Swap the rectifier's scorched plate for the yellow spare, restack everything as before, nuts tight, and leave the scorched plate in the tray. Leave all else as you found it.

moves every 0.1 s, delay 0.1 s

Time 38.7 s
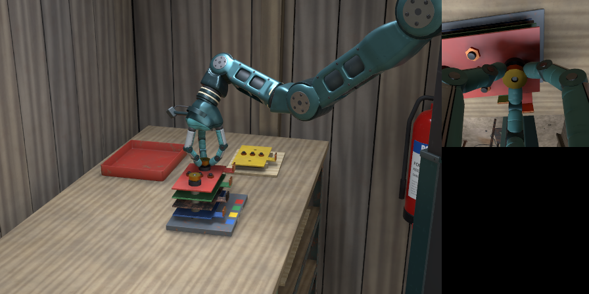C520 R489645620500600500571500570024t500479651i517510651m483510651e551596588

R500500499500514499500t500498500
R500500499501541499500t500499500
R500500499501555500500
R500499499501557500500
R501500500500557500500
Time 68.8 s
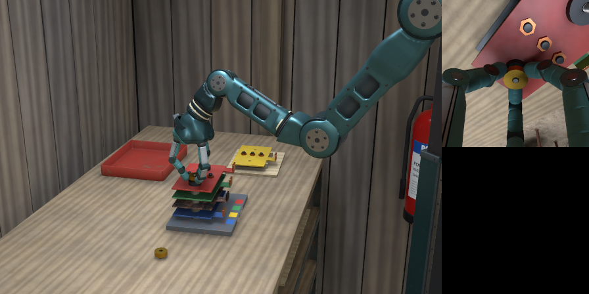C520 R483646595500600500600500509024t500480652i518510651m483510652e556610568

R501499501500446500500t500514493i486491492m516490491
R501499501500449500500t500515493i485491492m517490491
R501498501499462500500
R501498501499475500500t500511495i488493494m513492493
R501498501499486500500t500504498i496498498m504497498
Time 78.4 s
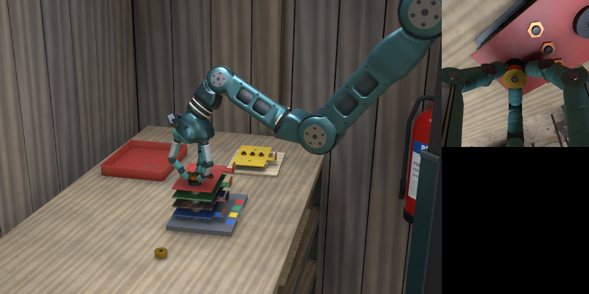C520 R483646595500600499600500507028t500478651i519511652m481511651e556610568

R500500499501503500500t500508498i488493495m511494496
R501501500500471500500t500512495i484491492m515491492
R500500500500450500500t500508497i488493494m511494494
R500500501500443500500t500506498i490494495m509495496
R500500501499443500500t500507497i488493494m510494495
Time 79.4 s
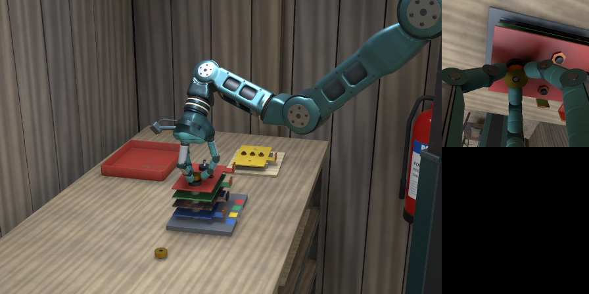C520 R483646595500600500548500588025t500480651i518510652m482510651e547600577

R500500500500550500500
R500500500500556500500
R500500499500556500500
R500500499500557500500
R500500500500547500500t500497502i501501501m499501501
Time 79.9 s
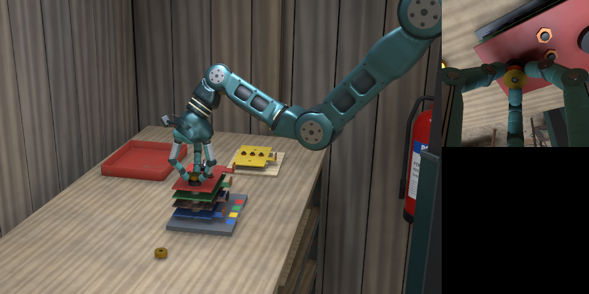C520 R483646595501600500596499528028t500478651i519511651m481511651e555608570

R500500500500530500500t500502499i495497498m505497498
R500500499500503500500t500508497i489493495m511494495
R500501499500471500500t500512495i485491492m515491492
R500500500500450500500t500507497i488493494m511494495
R500500500500444500500t500507497i487493494m511494495
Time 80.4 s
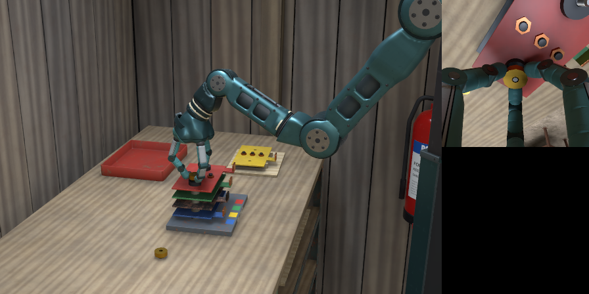C520 R483646595501600500600499500024t500480651i518510651m483510651e556610567

R500500500500443500500t500508497i486492493m513493494
R500500500500443500500
R500500500499453501500t500504498i493496497m507496497
R500500500499470501500t500499500i500500501m501500500
R500499500500498500500i501500500m499500500
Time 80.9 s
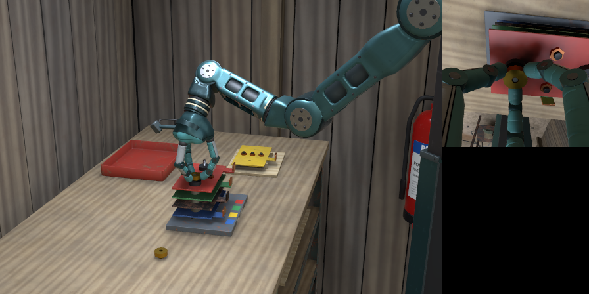C520 R483646595500600500555500583024t500480651i518510651m483510651e548601576

R500500500500529499500
R500501500500549499500
R500500499500556500500
R500499499501557501500
R500500500501557500500
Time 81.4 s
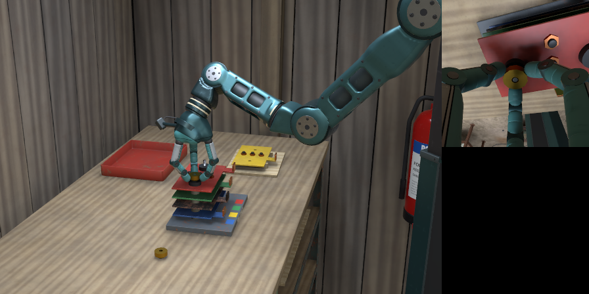C520 R483646595501600499588499547027t500478651i519511651m481511651e553606572

R500500500500547500500t500497501i501501501m499501501
R499500499500531501500t500502500i495497499m504498499
R500500499501503501500t500507497i489494495m511494495
R501500500501471500500t500511495i485491492m515491492
R500500500500450499500t500507497i488493494m511494495
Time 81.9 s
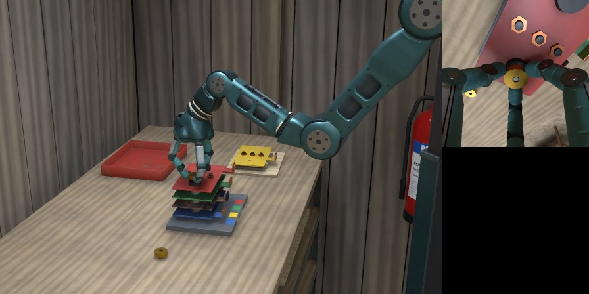C520 R483646595500600500599500485025t500479651i518510652m482510651e557611566

R500500501499444500500t500505498i490494495m508495496
R500499501499443500500t500506498i489493494m510494495
R500499501500442500500t500508497i487493493m512493494
R499500500499451500500t500504498i493496497m506497497
R499499500499469500500t500500499i500500501m500500501
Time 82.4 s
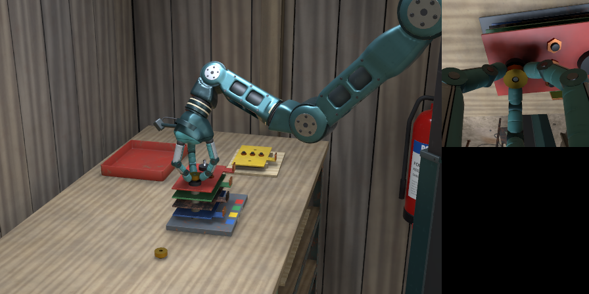C520 R484646595501600501568499573024t500480651i518510651m483510651e550603574

R500499500499497500500t500499500i501500500m499500500
R500500500500529500500
R500500500500549500500
R500500500500556500500
R500500499500557500500
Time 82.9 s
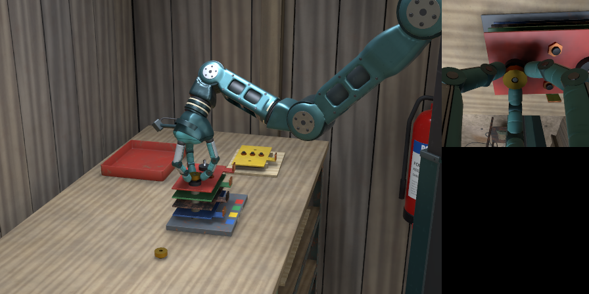C520 R483646596501600500577499564027t500478651i519511651m481511651e551604574

R500500499500557500500
R500500500501547500500t500497502i502501501m499501501
R500500499501530500500t500502500i496497499m504497499
R500500499500502500500t500507497i489494495m511494495
R500501499500471500500t500511495i485491492m515491492
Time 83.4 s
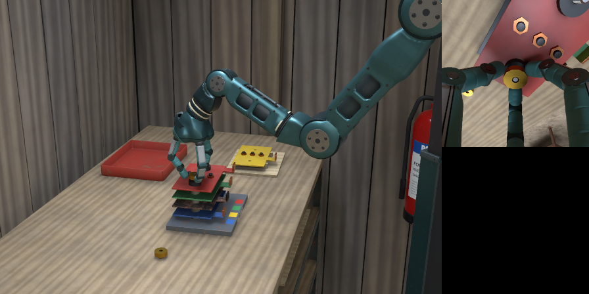C520 R483646595500600500599500483029t500477652i519511652m481511652e556611565

R500500500500451500500
R500500500499444500500i486492493m512493494
R500500500499443500500
R500499500500443500500
R499499500500452501500t500504498i493496497m506496497
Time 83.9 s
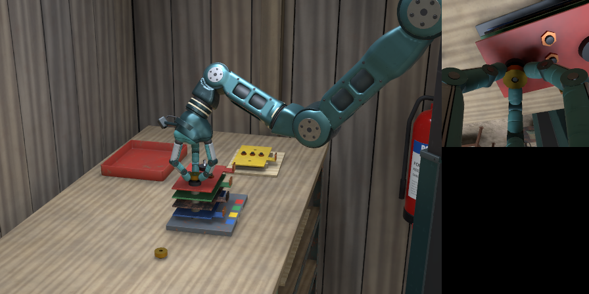C520 R484646595501600500582499558024t500480650i518510651m483510651e552605573

R499499500499470501500t500501500i499500500m501500500
R500499500499498500500t500499500i501500500m499500500
R500500500500529499500
R500500500501550499500m501499499
R500500499501556500500
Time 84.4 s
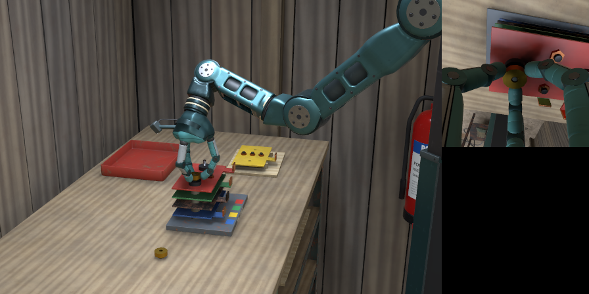C520 R483646596501600500562500578027t500478651i519511651m481511651e549602576

R500500499500557501500
R500500500500557501500t500502500
R500500500500547501500t500501500i496498499m503498499
R499500499501530500500t500505498i491495496m509495496
R500500500501515500500t500508497i488493495m512493495
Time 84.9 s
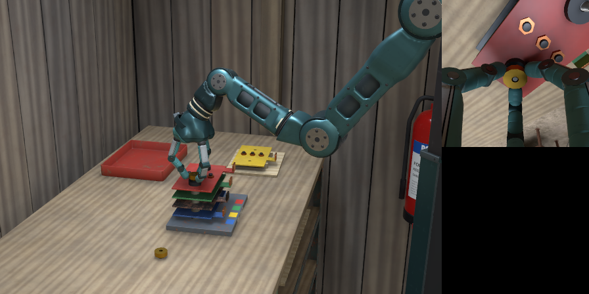C520 R483646595500600499600500492027t500478651i519511651m481511651e556611566

R500500500t500505498i492495497m508495497
R500500500500501500500
hold
Ri492495496
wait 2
R500501501
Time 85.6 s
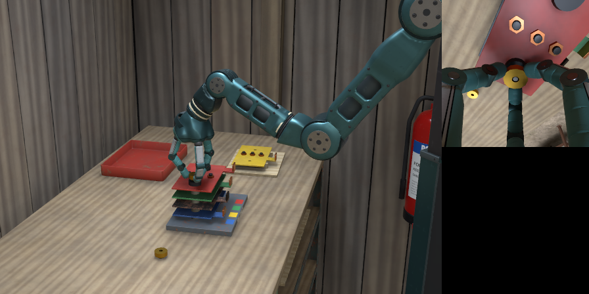C520 R483646595500600500598500478024t500479651i517510651m483510651e556611565

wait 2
R500501500500477500500t500507497i490494495m510494495
R500501500500454499500t500508497i488493494m512493494
R500501501500444500500
R500501501499443500500m512493494
R500501501499443500500
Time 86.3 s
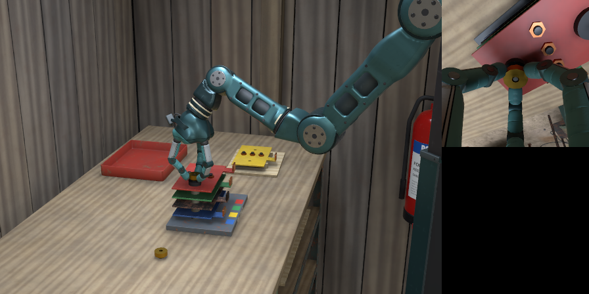C520 R483646595501600500595499530024t500479651i517510651m483510651e555608570

R500501501499446500500t500506497i491494495m509494495
R500501501499461500500t500502499i497498499m503498499
R500501500500481500500t500499500i501500500m499500500
R500501500500513500500
R500501501500541499500
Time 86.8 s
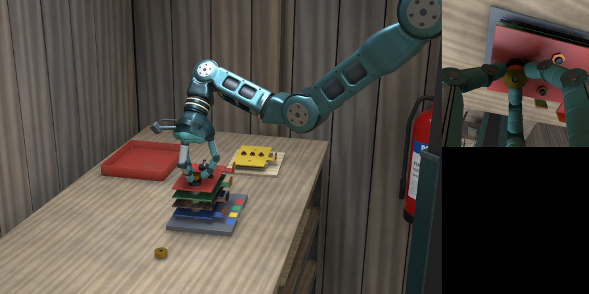C520 R483646595500600500548500588025t500479651i518510651m482510651e547599577

R500501500500555499500
R500500499500557500500
R500500499501557501500
R500499500501554501500t500497501i500500501m498501501
R500500500500539500500t500500501i499500500m501500500
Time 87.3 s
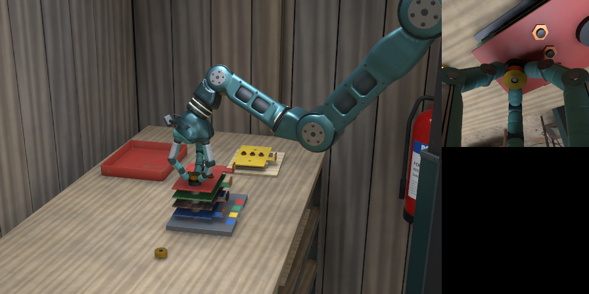C520 R484646596501600500598499518027t500477651i518511651m481511651e555609569

R499500499500518500500t500505498i493496497m507496497
R500501499500486500500t500511496i487492494m514492494
R500500500500459500500t500510496i486492493m514492493
R500500500500446500500t500506497i489494494m510494495
R500500500500443500500t500505498i491495496m508495496
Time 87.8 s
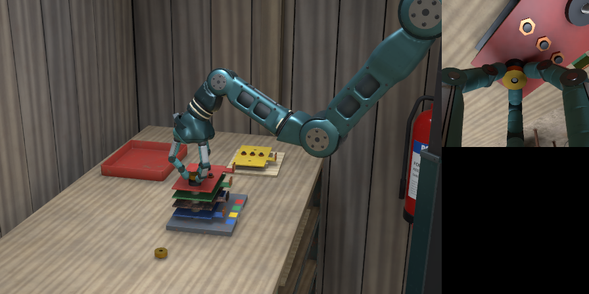C520 R484646595500600500600500510024t500479651i517510651m483510651e556610568

R500500500500443500500t500506497i490494495m510494495
R500500500499446500500t500505498i491495496m508495496
R500499500499461500500t500502499i497498499m503498499
R500499499499482500500t500499500i501500500m499500500
R500500500500514500500
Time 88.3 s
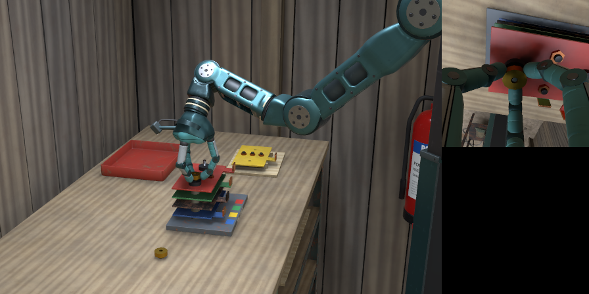C520 R483646596500600500551500586024t500479651i518510651m483510651e548600577

R500500500501541500500
R501500499500555500500
R500499499500557501500t500501500
R500500500501557500500t500502500
R500500500500554500500t500497501i502501501m499500501
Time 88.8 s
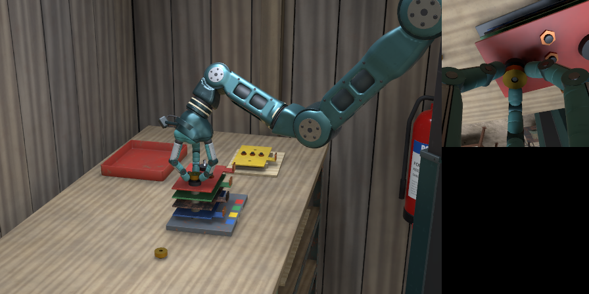C520 R484646595500600500593500538027t500477651i519511651m482511651e554608571

R499500500500539501500t500501500i497498499m503498499
R499500500501518501500t500506498i491495496m510495496
R500500499501486500500t500511496i485492493m515491493
R500500500500459499500t500507497i489494495m511494495
R500500501500446499500t500505498i492495497m507496497
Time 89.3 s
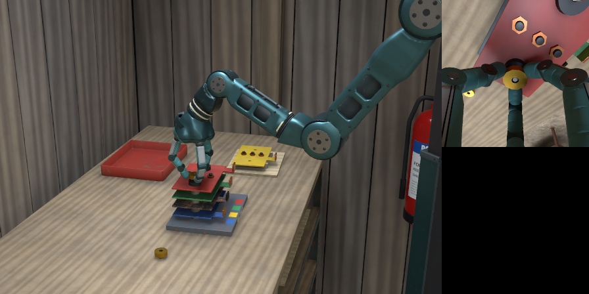C520 R483646595500600500600500491024t500479651i517510651m483510651e557611566

R500500501500443500500t500505498i491495496m508495496
R500500500499442500500t500507497i490494495m510494495
R500500500499445500500t500506498i492495496m509495496
R500500500499460500500t500502499i497498499m503498499
R500500500499482500500t500499500i501500500m499500500
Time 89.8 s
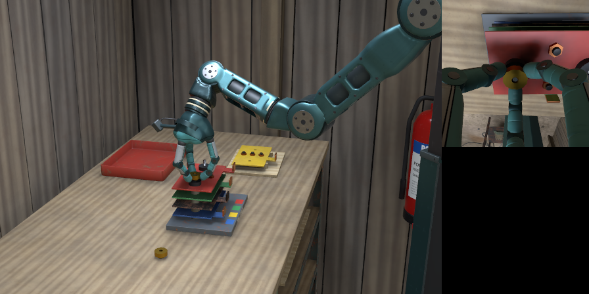C520 R483646595500600501561499579024t500479651i517510651m483510651e549602575

R500500500500514500500
R500500500500541500500
R501500500500554500500
R501500499500557500500
R500500499500557500500
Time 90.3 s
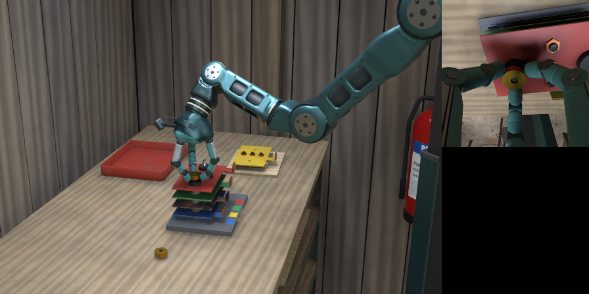C520 R484646596501600500583499556027t500477651i518511651m481511651e552606573

R499500499500554500500t500497501i500500501m498501501
R499500500500539501500t500501500i499499500m502499500
R499500499501518501500t500505498i492496497m508495497
R501500499501486500500t500511496i486492493m515492493
R500500500500459499500t500510496i486492492m515491492
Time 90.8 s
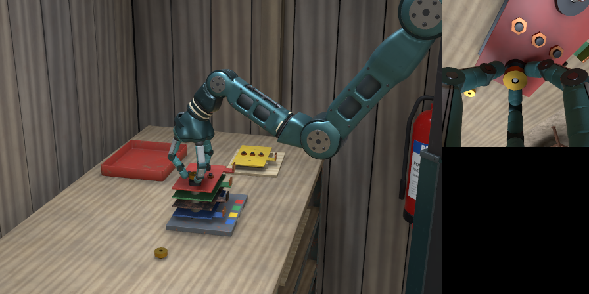C520 R483646596500600500598500482027t500478651i518510652m481511652e557611565

R499500500499446499500t500510496i486492492
R500500500499443500500i486492493
R500500500499443501500
R500499500500446501500t500507497i490494495m510494495
R500499499500461500500t500502499i496498498m503498498
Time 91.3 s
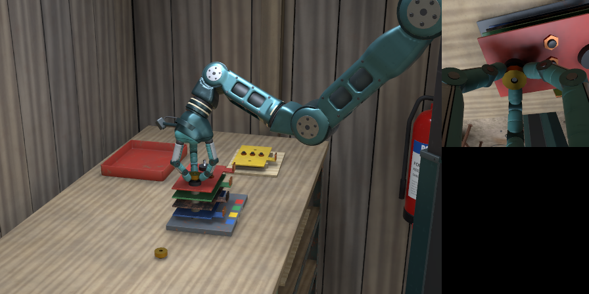C520 R484646596501600500575500566023t500479651i517510651m483510651e551604574

R500499499500481500500t500499500i501500500m499500500
R500499500500513500500
R500500500500541500500
R500500499500555500500
R500500499500557500500
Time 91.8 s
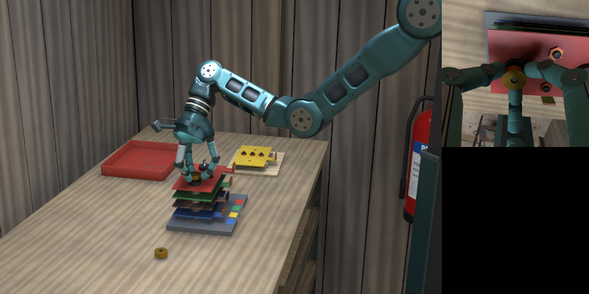C520 R484646596501600500570500572027t500477651i518511651m481511652e550603575

R500500500500557500500
R500500500500554500500t500496502i502501501m500500501
R499500500501539501500t500501500i497498499m504498499
R499500500501518501500t500506498i490494496m510494495
R500500500500487500500t500512495i485491492m516491492
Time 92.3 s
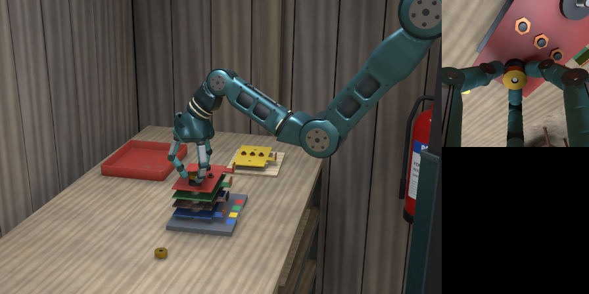C520 R483646596500600499599500487029t500476652i519511652m481511652e556611566

R500500500500459499500t500508497i489494495m512493494
R500500500500446500500t500505498i492495496m509495496
R500500500500443500500t500506498i490494495m510494495
R500500500500443500500t500507497i489493494m512493494
R500500500499445500500t500506497i491495495m510494495
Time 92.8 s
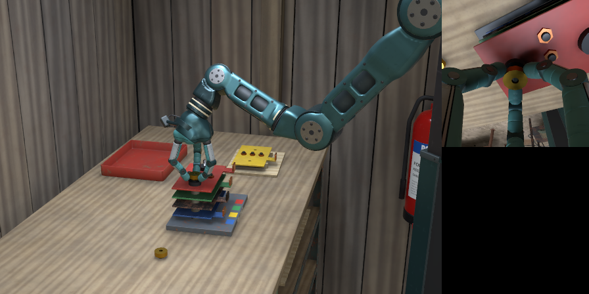C520 R483646595501600501587499549024t500479651i517510651m483510651e553607572

R500499500499460500500t500502499i497498499m503498499
R500499500499482500500t500499500i501500500m499500500
R500499500500514500500
R501500500500541500500
R501500500500554500500
